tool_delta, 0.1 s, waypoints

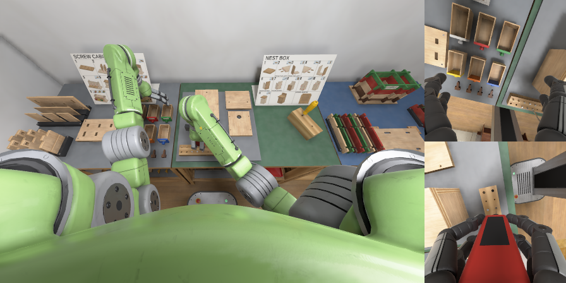R -55 613 284, 1 100 1, -16 1 -99, 34, tips 19 -24 146, 18 26 145, -18 26 146, -18 -24 145. L -311 568 457, 0 100 0, 96 0 27, 126, tips 19 89 137, 18 -89 137, -18 -89 137, -18 89 137. Base. Head 0 65. Camera 791, 0 91 42, 100 0 0

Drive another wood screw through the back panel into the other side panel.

R500501504500500500486t500540477i500447465m500446465r500550467 L500500500500500500500t500500500i500500500m500500500r500500499 B500500500 E502499
